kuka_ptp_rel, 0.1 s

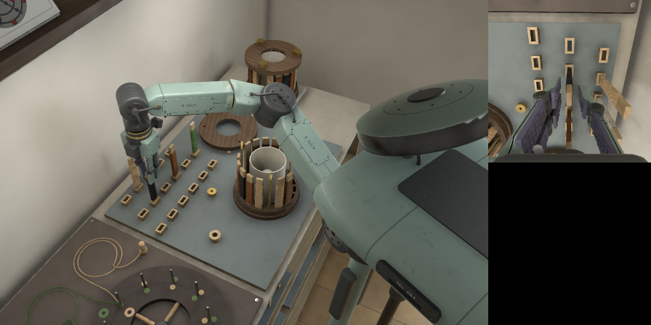R joints 9 115 -83 78 -67 101 137, 688 310 1010, 0 0 -100, 90 43 0, 24. Torso joints 602. Base. Camera -141 603 1916, 56 -42 -72, -60 -80 0

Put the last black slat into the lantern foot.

GRIP(0.0)
